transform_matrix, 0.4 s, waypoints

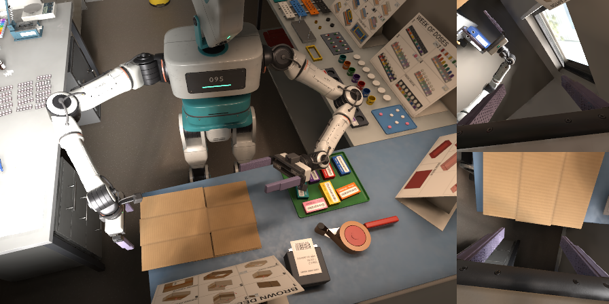R 521 -358 86, 0 0 -100, 100 8 0, 128. L 490 84 312, 30 -91 30, 80 41 45, 128. Base. Camera 886 -32 1086, -54 5 -84, 11 99 -1
right matrix: -0.078 0.997 0.001 0.521 0.997 0.078 0.001 -0.358 0.001 0.001 -1.000 0.086; gripper: 0.128
left matrix: 0.528 0.796 0.297 0.490 -0.105 0.409 -0.907 0.084 -0.843 0.447 0.299 0.312; gripper: 0.128
base: 0.000 0.000 0.000

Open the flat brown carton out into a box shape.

right matrix: -0.078 0.997 0.001 0.521 0.997 0.078 0.002 -0.358 0.002 0.002 -1.000 0.086
left matrix: 0.975 0.204 -0.086 0.425 -0.073 -0.070 -0.995 0.037 -0.209 0.976 -0.053 0.239
